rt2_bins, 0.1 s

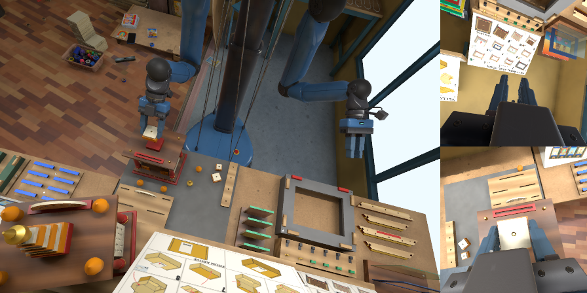R 521 -254 1100, 59 -1 -81, -3 -100 0, 51. L 451 458 1185, 84 22 -50, -25 97 0, 21. Base. Camera 887 -8 1822, -47 1 -89, -22 97 13

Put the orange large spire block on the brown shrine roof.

0 128 128 128 128 128 128 144 128 128 128 128 128 128 200 128 128 128
